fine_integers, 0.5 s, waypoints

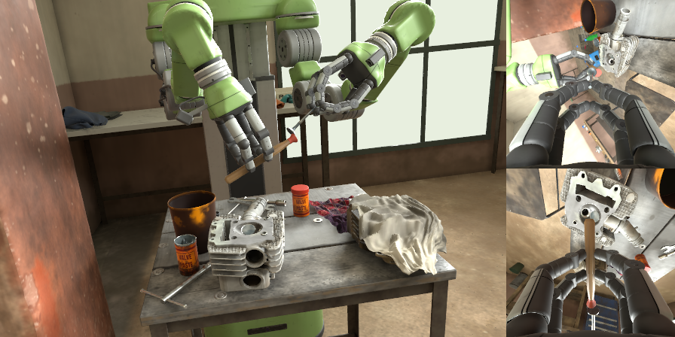R 676 -31 212, 11 35 -93, -96 -21 -19, 7, tips 18 -12 146, 18 11 146, -18 11 145, -18 -12 145. L 650 97 292, 29 -81 -52, 16 57 -80, 0, tips 19 7 146, 18 -9 146, -18 -6 146, -18 4 146. Base. Camera 1329 -97 398, -95 9 -29, 12 99 -9
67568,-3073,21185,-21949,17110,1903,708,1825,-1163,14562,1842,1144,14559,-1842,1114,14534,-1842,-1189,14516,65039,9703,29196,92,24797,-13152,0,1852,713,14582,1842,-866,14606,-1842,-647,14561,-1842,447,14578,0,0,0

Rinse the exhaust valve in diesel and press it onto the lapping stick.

67857,-4056,20534,-21989,17097,1856,0,1798,1343,13067,1942,-2460,12254,-1842,-2384,12255,-1742,2307,12425,65044,9684,29191,89,24798,-13154,0,1852,-166,14197,1842,558,13983,-1842,652,13960,-1842,-943,13883,-2,6,4
